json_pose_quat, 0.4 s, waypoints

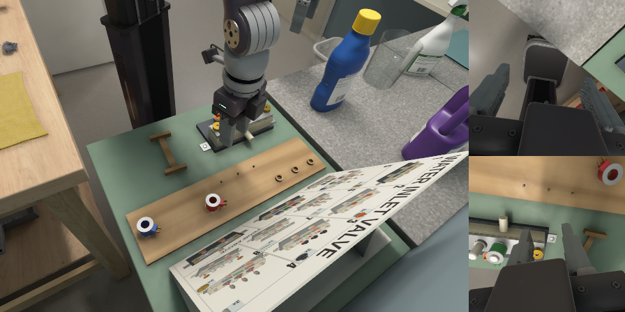R 434 -362 116, -1 1 -100, -16 -99 -1, 39. L 411 49 186, 0 0 -100, 0 -100 0, 94. Base. Camera 580 -714 536, -22 57 -79, 87 49 11
{"right": {"position": [0.434, -0.362, 0.116], "rotation": [0.004, -0.997, 0.078, 0.003], "gripper": 0.039}, "left": {"position": [0.411, 0.049, 0.186], "rotation": [0.000, -1.000, 0.000, 0.001], "gripper": 0.094}, "base": [0.000, 0.000, 0.000]}

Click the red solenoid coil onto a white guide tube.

{"right": {"position": [0.451, -0.432, 0.111], "rotation": [0.001, -0.906, 0.423, 0.000]}}
